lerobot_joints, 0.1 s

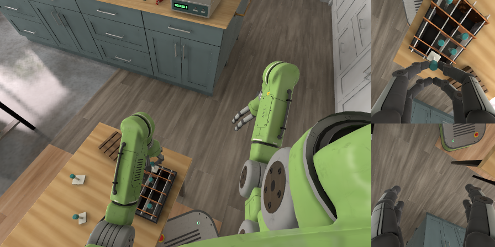R joints 36 -27 81 62 114 155 -1, 384 -414 973, 0 0 -100, 19 98 0, 126, tips 18 -74 147, 18 74 147, -18 74 147, -18 -74 147. L joints -30 -9 32 95 107 163 38, 394 19 899, 0 0 -100, 14 99 0, 13, tips 18 15 147, 18 -14 147, -18 -7 144, -18 6 144. Torso joints 761. Base. Camera 98 -24 1593, 51 -17 -84, -32 -95 0
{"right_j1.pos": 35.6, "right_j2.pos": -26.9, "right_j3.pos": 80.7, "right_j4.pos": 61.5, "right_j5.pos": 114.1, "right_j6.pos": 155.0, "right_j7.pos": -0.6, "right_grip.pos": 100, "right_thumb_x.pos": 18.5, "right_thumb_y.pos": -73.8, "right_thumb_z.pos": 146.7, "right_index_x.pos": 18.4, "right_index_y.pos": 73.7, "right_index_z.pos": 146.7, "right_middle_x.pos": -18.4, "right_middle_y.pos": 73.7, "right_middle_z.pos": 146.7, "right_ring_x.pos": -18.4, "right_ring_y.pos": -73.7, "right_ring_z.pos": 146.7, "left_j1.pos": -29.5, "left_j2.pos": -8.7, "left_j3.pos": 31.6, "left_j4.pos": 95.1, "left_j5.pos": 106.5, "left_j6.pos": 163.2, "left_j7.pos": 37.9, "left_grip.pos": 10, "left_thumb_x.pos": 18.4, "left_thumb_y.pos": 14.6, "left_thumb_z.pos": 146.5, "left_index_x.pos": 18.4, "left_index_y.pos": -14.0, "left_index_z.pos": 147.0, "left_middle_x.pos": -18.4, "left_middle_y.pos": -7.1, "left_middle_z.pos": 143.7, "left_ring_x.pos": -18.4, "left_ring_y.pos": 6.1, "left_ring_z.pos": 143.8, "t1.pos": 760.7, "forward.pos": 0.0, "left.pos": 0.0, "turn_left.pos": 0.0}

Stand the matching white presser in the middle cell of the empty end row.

{"right_j1.pos": 35.6, "right_j2.pos": -26.9, "right_j3.pos": 80.7, "right_j4.pos": 61.5, "right_j5.pos": 114.1, "right_j6.pos": 155.0, "right_j7.pos": -0.6, "right_grip.pos": 100, "right_thumb_x.pos": 18.5, "right_thumb_y.pos": -73.8, "right_thumb_z.pos": 146.7, "right_index_x.pos": 18.4, "right_index_y.pos": 73.6, "right_index_z.pos": 146.7, "right_middle_x.pos": -18.4, "right_middle_y.pos": 73.6, "right_middle_z.pos": 146.7, "right_ring_x.pos": -18.4, "right_ring_y.pos": -73.6, "right_ring_z.pos": 146.7, "left_j1.pos": -29.6, "left_j2.pos": -8.5, "left_j3.pos": 31.2, "left_j4.pos": 95.2, "left_j5.pos": 106.7, "left_j6.pos": 162.9, "left_j7.pos": 38.1, "left_grip.pos": 0, "left_thumb_x.pos": 18.4, "left_thumb_y.pos": 5.8, "left_thumb_z.pos": 142.8, "left_index_x.pos": 19.9, "left_index_y.pos": -2.0, "left_index_z.pos": 142.0, "left_middle_x.pos": -18.4, "left_middle_y.pos": -3.7, "left_middle_z.pos": 142.3, "left_ring_x.pos": -18.4, "left_ring_y.pos": 3.7, "left_ring_z.pos": 142.7, "t1.pos": 760.7, "forward.pos": 0.1, "left.pos": 0.1, "turn_left.pos": 0.0}
